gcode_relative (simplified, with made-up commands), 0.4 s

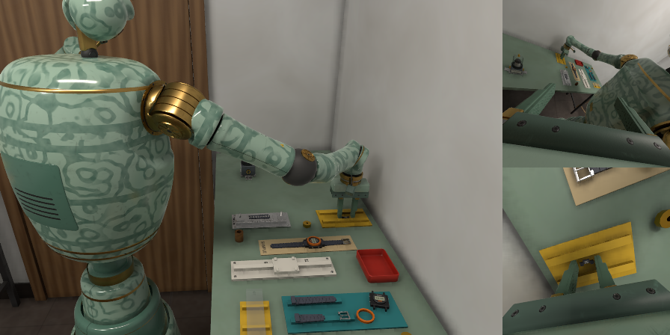R 474 -557 820, 0 1 -100, -42 91 0, 31. L 350 212 1220, -12 -95 -30, -92 -1 39, 110. Base. Camera -622 -736 1499, 82 38 -43, 43 -90 0

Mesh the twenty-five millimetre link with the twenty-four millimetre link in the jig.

T1 G91 G1 X0.3 Y0.0 Z-2.7
